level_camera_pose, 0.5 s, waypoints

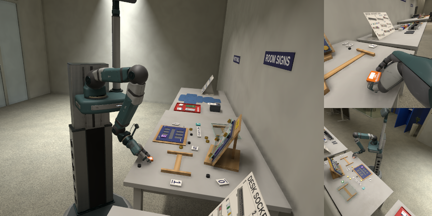R -44 592 1043, 75 66 11, 14 0 -99, 28, tips 15 17 124, 15 74 126, 6 45 63. Base. Camera 606, 1 28 96, 100 -5 0
R489648511575566511514500401028t500500500i500500500m500500500 B500500500

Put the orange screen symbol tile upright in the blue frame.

R490643511561578515525499403027t500502500i499503500m500499506
